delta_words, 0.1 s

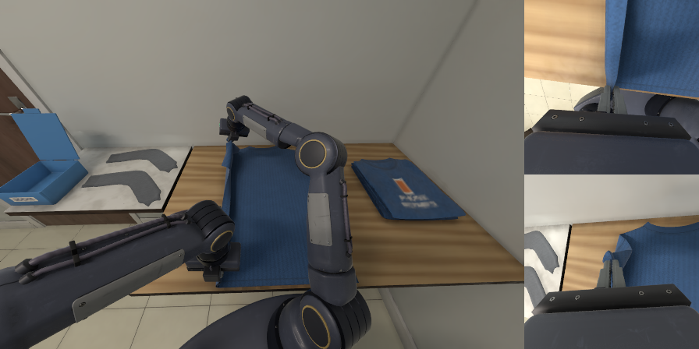R -136 402 672, -30 80 52, 95 22 20, 3. L -114 492 162, -10 99 0, 99 10 3, 4. Base. Head -22 42. Camera 559, 0 68 74, 100 0 0

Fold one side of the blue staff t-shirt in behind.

R right 33 away 1 cw 3 tipleft 1 close 3 L right 12 up 1 tipaway 0 close 4 B500500500
